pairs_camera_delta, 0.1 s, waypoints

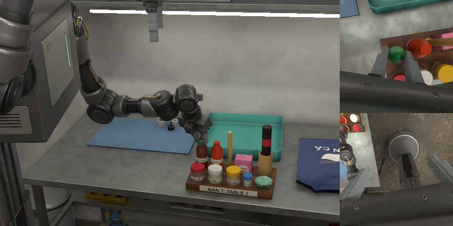R -34 -210 1274, 5 91 42, -8 43 -90, 110. L 113 96 1818, 28 69 66, 80 21 -56, 29. Base. Camera 1004, -5 -90 -42

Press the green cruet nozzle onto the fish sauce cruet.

R: position x=+0 y=+0 z=+0 | L: position x=+1 y=+1 z=+1 rotation rx=-0.6 ry=-0.3 rz=+0.5 grip=+9 | base forward=-1 left=+0 turn_left=+0.0
